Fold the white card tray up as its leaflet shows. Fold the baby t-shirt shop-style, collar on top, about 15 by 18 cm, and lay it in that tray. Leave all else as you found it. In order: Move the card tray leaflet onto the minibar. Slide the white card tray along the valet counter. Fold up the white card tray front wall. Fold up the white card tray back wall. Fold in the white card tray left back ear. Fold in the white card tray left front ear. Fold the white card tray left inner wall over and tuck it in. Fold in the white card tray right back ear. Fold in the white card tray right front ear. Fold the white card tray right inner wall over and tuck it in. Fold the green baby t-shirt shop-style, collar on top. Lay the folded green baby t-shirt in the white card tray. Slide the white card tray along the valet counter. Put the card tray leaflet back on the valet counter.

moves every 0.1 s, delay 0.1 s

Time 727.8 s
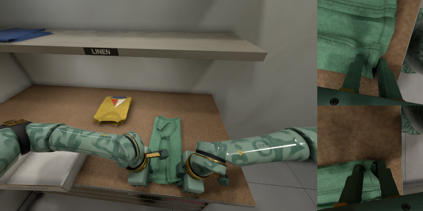C540 R518628289476597508491506401018e602556281 L492629292525597503491505401018e406569295 E506540

R500502504500500500494 L500502504500500500494
R500502504 L500502504
R500502503500501500496 L500502503500500500497
R500503505 L500502504
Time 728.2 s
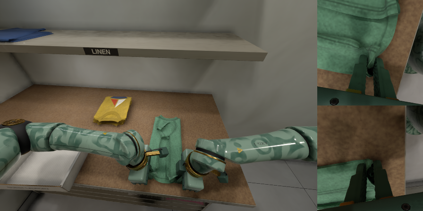C540 R518628290475597508492506401008e602556281 L492629293525597503491506401009e406569295 E506540

R501503504500500500495 L500502504500499500495
R501502504
R501503503 L500502502
hold
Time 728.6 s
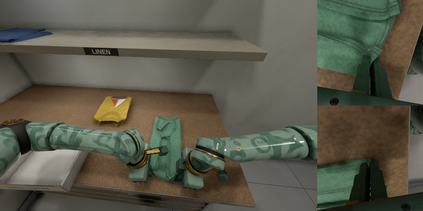C540 R518628292475597507491505401003e602556281 L492629294526597503492505400004e406569295 E506540

L500502502
hold
hold
R500499501 L500500500
R500496499 L500497499
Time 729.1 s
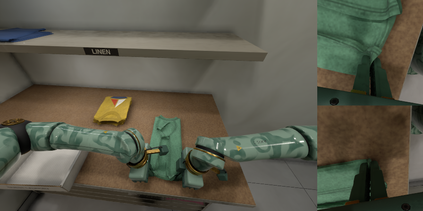C540 R518628292475597507491505401003e602556281 L492628294526597503492505400004e406568295 E506540

R500495495499500500500 L499495495499501501500
R499494491 L499494491
R499494488499500500500 L499495488499500500500
R499494487499500500500 L499495487
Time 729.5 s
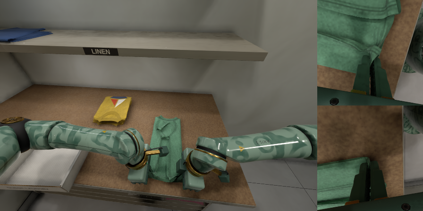C540 R518625288475597506491504400003e602555281 L492626291525597502491504400004e406567295 E506540

R499495487499500500500 L498496486499500500500
R499496486498500500500 L499496486498500500500
R498497486 L499496486
R498496488499500500500 L499496488499500501500
